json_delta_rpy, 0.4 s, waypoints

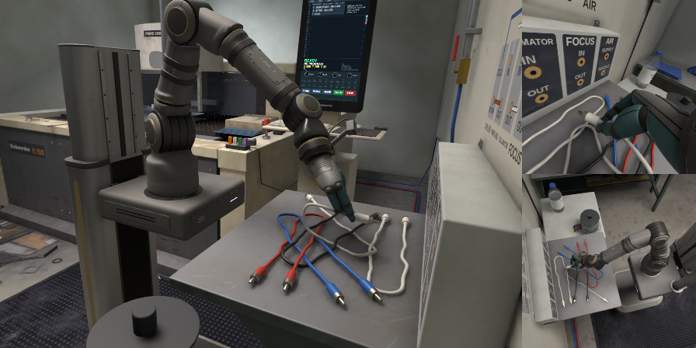R 531 -84 77, 46 17 -87, 26 -97 -5, 0, tips 16 32 105, 16 47 106, 6 37 53. Base. Camera 633 -671 318, -41 87 -28, 90 44 3

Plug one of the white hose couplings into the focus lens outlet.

{"arm": {"position": {"x": 57.6, "y": -54.3, "z": -22.0}, "rotation": {"roll": -12.3, "pitch": -6.7, "yaw": -13.9}, "thumb": {"thumb_x": -1.3, "thumb_y": 15.7, "thumb_z": -5.9}, "index": {"index_x": 0.7, "index_y": -15.6, "index_z": -6.1}, "middle": {"middle_x": 0.0, "middle_y": 0.0, "middle_z": 0.8}}, "base": {"forward": 0.0, "left": -0.3, "turn_left": 0.0}}
